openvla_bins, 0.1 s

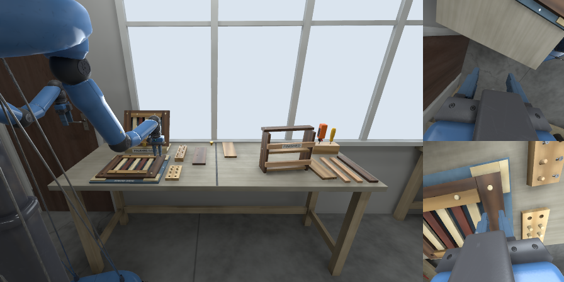R -356 85 1274, 0 92 39, 100 0 0, 23. L -923 -123 1234, 0 90 43, 23 42 -88, 63. Base. Camera 648, 0 -92 -38

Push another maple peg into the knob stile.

146 131 116 128 128 128 64 128 128 128 128 128 128 170 128 128 128
